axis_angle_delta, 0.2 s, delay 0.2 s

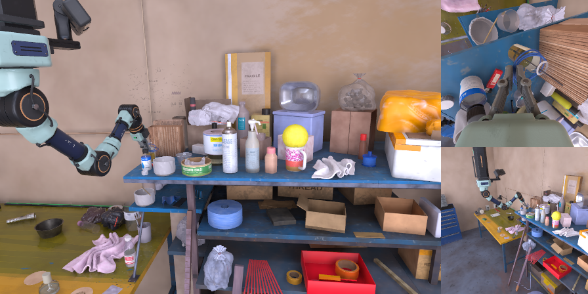R 636 36 1351, 50 4 -86, 86 6 50, 7. Base. Camera -581 -814 1703, 91 34 -24, 34 -94 -4

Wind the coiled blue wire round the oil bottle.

position: 0.0 0.0 0.0; rotation: 0.24 0.11 -0.96 0.2; gripper: 0.6
base: 0.0 0.0 0.0
